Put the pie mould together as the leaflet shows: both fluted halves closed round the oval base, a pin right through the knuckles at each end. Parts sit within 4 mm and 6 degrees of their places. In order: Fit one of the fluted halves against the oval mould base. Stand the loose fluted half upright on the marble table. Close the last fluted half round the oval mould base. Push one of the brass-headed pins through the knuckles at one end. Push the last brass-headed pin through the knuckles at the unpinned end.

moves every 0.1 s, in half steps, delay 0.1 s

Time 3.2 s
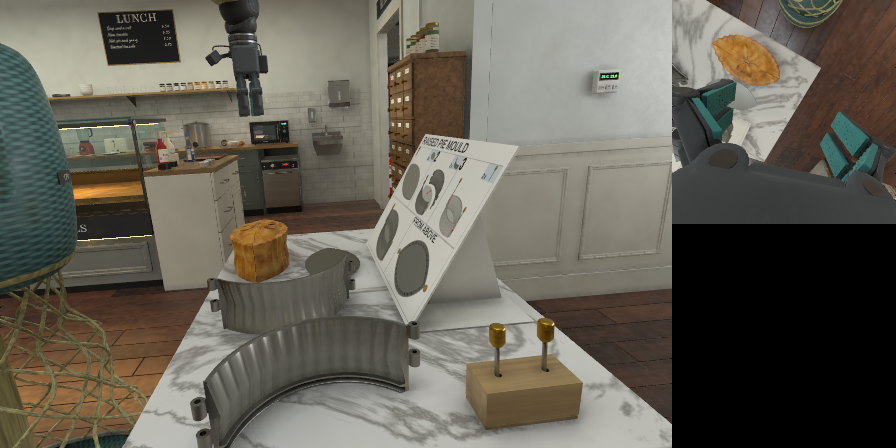C515 R451494488500600501475499597112e400385392

hold
R500502494500504500500
R503506482500510500500
R510512462502522499500
R514520440502536499500
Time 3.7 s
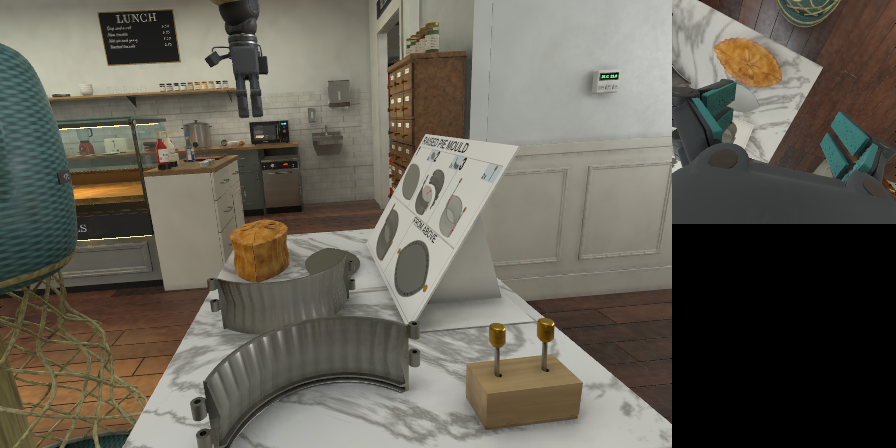C515 R452495485500600501481499598112e399384391

R518528416504548501500e476492459
R523534398504560499500e472492452
R528540384504566499500e467490455
R527540382504566499500e464488467
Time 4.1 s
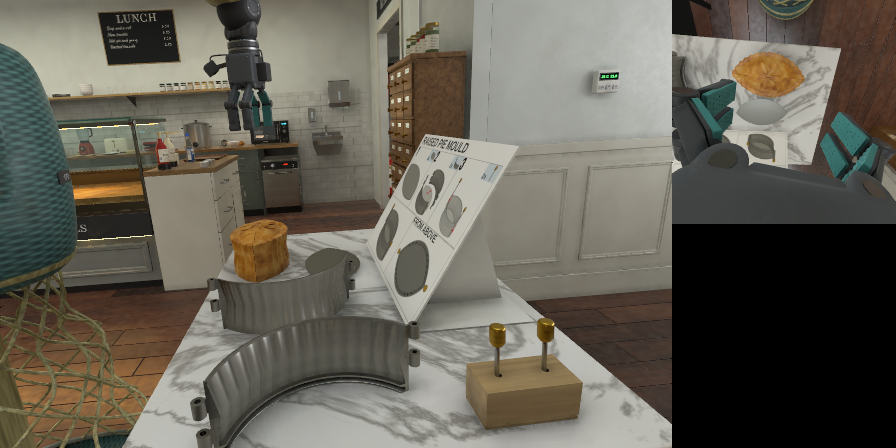C515 R456502465501600504521496598112e394383383

R528538384501568498500e466488476
R528538384501568498500e469486486
R527540382501568496500e472486495
R527540382501568496500e478488502
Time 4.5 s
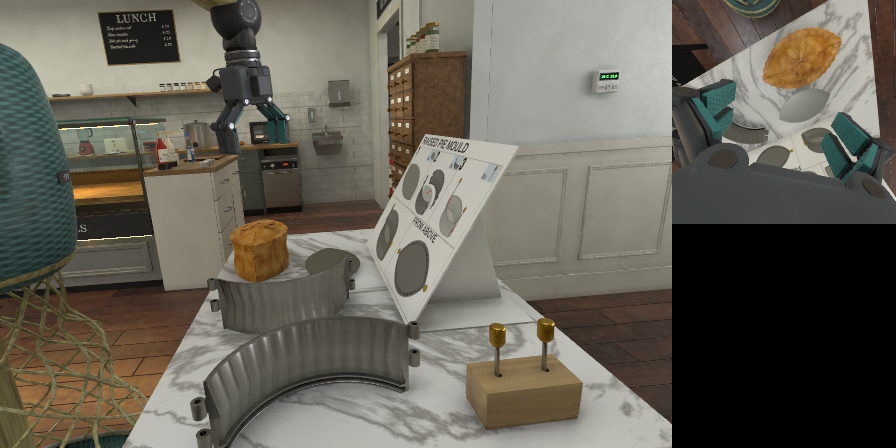C515 R463512436505600506572492569112e385380375

R527540382499568496500e484490511
R527540382499568496500e493492519
R529540382498570494500e503494524
R530538384498568494500
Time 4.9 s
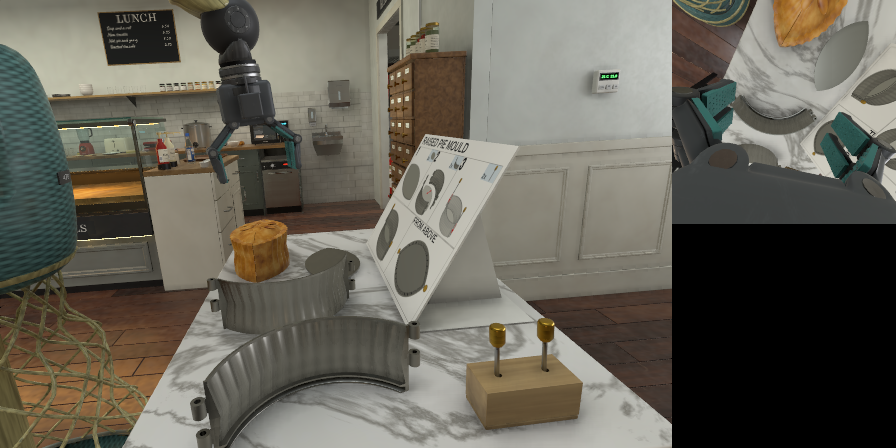C515 R469521410510599503597490523112e384379377

R529540382498568494500
R529540382496568495500
R529540382496568495500e538514531
R530540384496568495500e546522524
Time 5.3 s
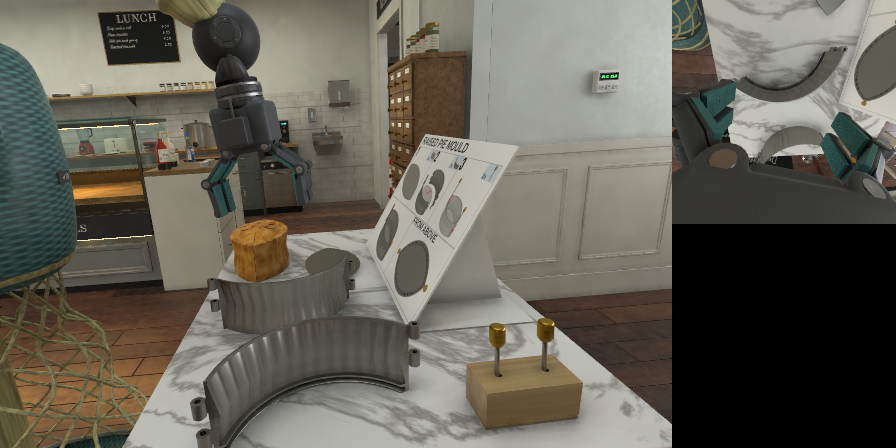C515 R474530387513599498597487478112e388380380

R527542389495566497500e553526527
R525544395495564497500
R521540419497554497500
R517532441497540497500
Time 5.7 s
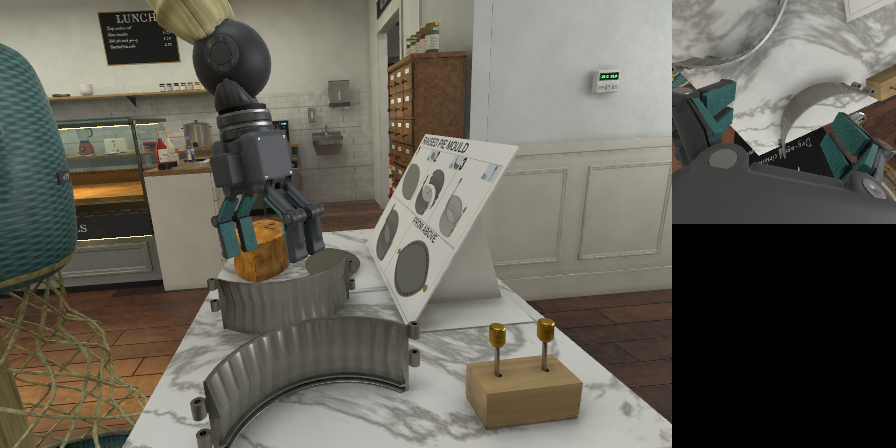C515 R480540361511599490571485431112e402387384

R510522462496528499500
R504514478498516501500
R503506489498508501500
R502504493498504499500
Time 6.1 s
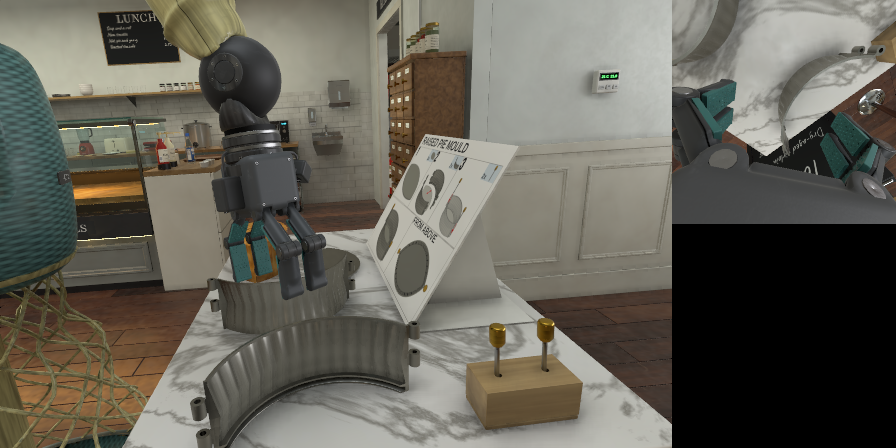C515 R481544355509599488560485422112e407391386

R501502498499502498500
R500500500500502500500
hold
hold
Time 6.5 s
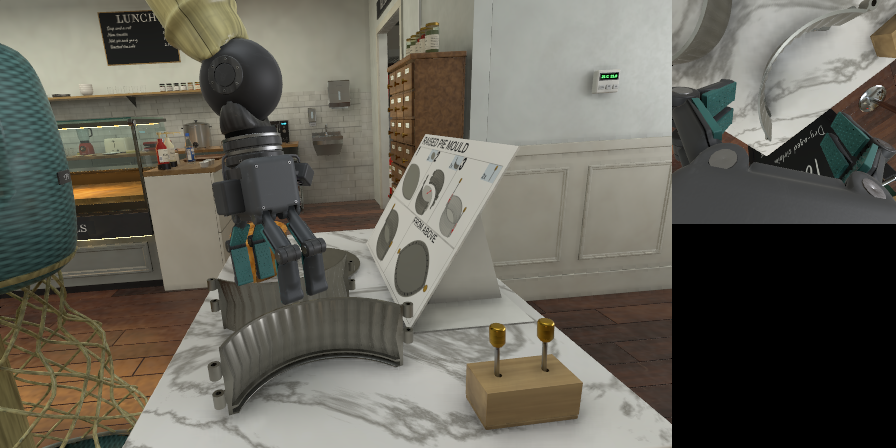C515 R482544354509599487559484421112e408391386

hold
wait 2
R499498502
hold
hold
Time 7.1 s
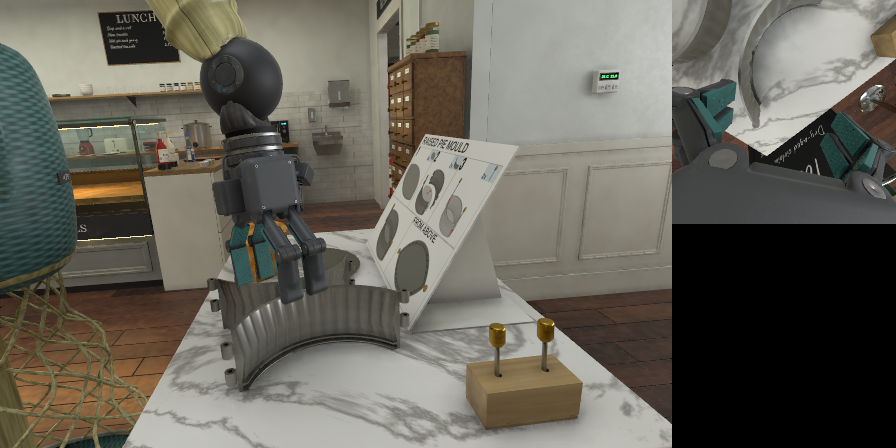C515 R482544354509599487559484421112e407391387

R499500502
R499500513
R502498529e500498515
R503496555500502500500e501496535
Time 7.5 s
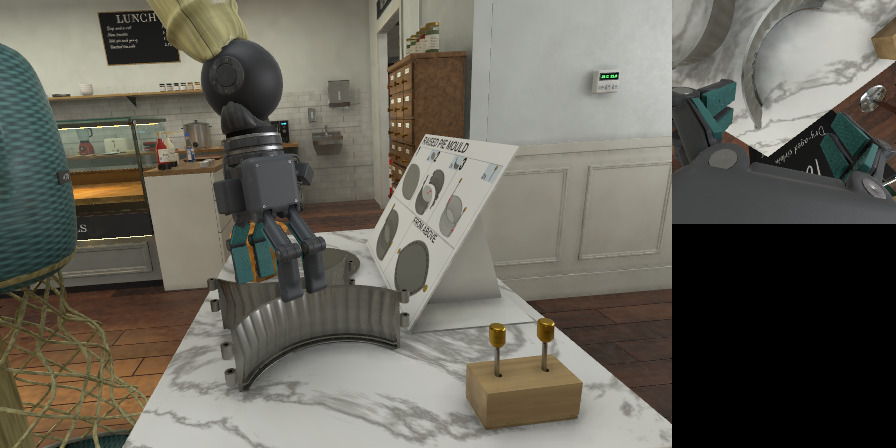C515 R482544356509599487559484421112e408391387

R504496574500504500500e503494553
R504496572
R501498556500502500500
R500500537
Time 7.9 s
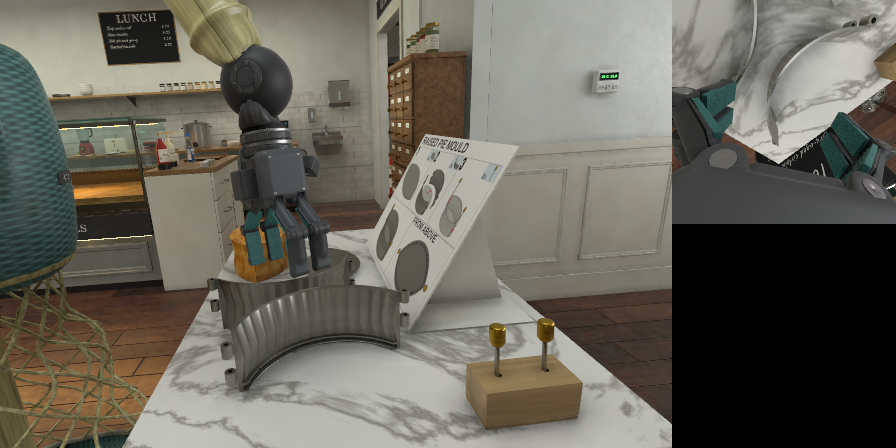C515 R483544372509599486557484419112e408390400

R500500523
R502498514
R500498508
R499498504
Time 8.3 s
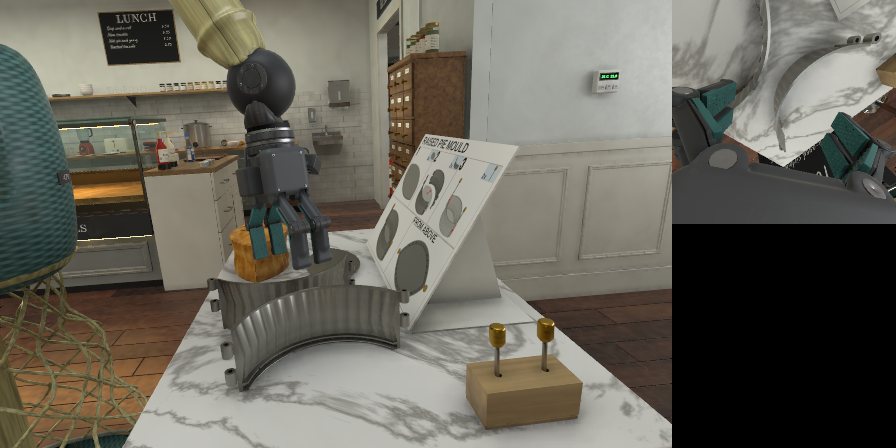C515 R483544375509599487557484419112e408390402

hold
hold
R498508499500500500460
R492520494500500500460
R489532491500500500460
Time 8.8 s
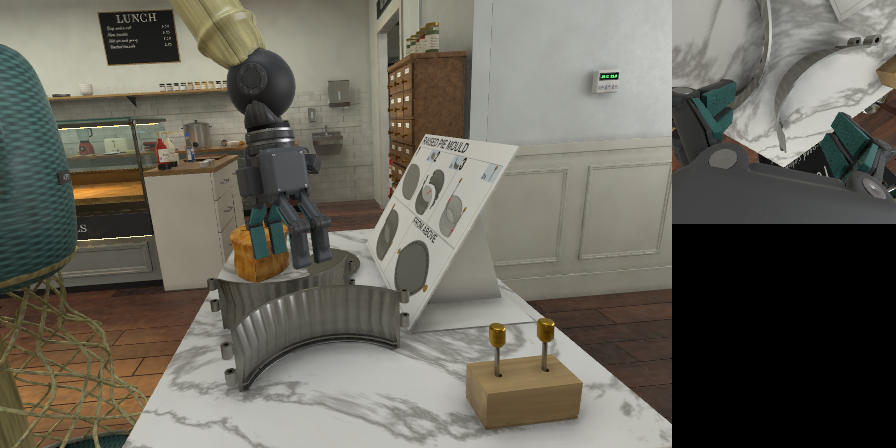C515 R483544375509599487557484419112e409390402

R490540488500500500460
R493542490500500500466
R498540492e525522485
R501544496
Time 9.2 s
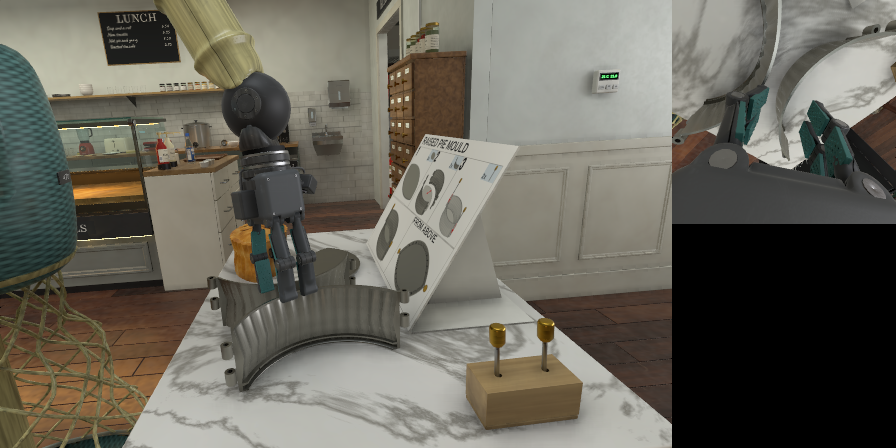C515 R480552372509599487557484419040e414395399

R503540497
R502522499
R498506501499500498460
R498502501499500498460
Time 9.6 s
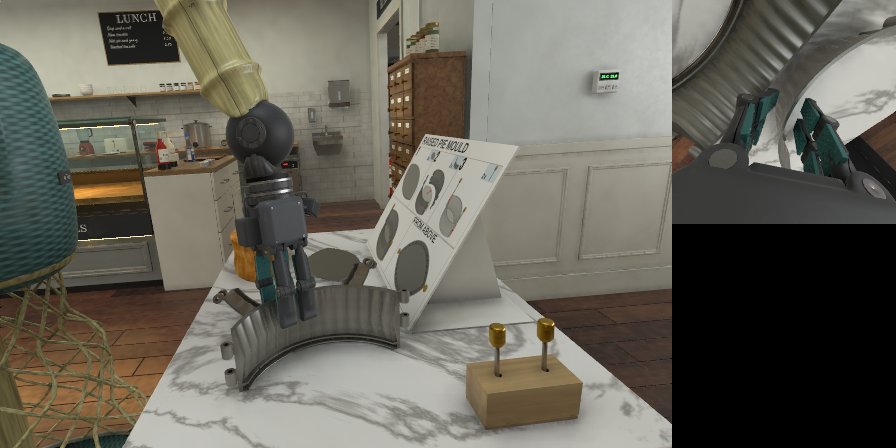C515 R481559372509599487557484419037e418398399

R500502500500500500469
hold
hold
hold
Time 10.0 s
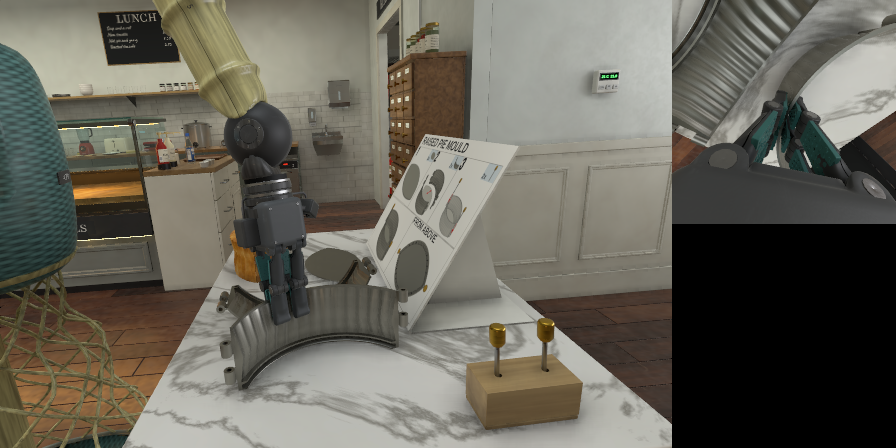C515 R481559372509599487557484419005e418398398

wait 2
R501490502
R501472502
R499444504500498500500
R497420511500494500500
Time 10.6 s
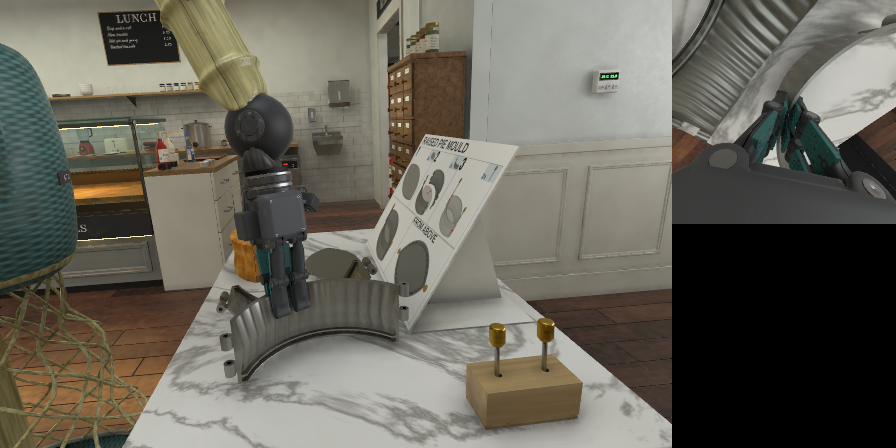C515 R481556372509599487557484419005e416397399

R498402523499488498500e433444506
R498398538500482500500e427444506
R497422563498468501500e440458507
R498456588498454501500
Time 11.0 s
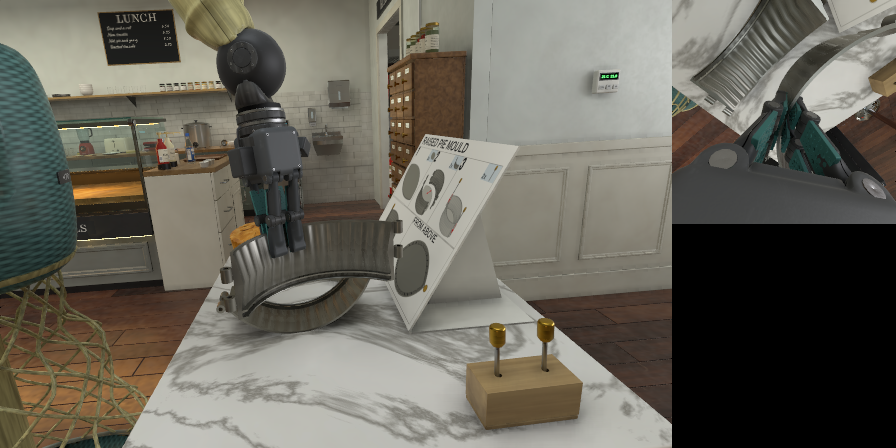C515 R481535378511599488566484427005e402385400

R499484608500444500500
R500494618502438501500
R496498619502438501500e496498493
R497500621502438499500e501502489
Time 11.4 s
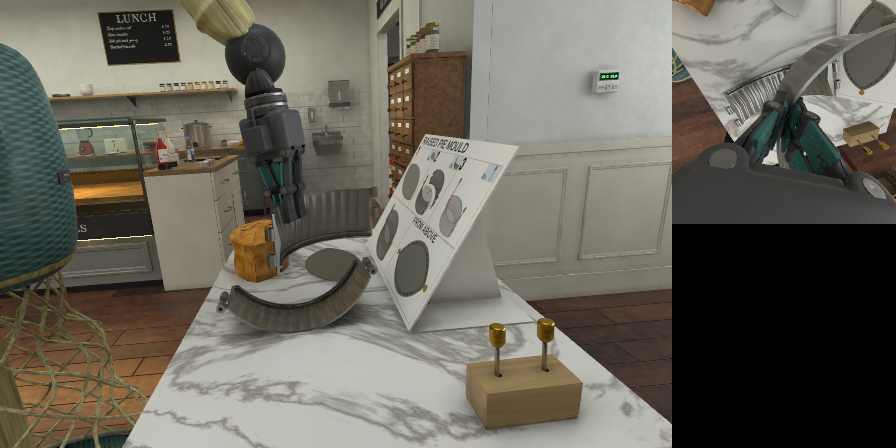C515 R481532406514599494593484467005e396381402

R497500623502436499500e507506490
R499500621502438499500e514510490
R500504610502444499500e520514490
R498508596502452499500e525516493
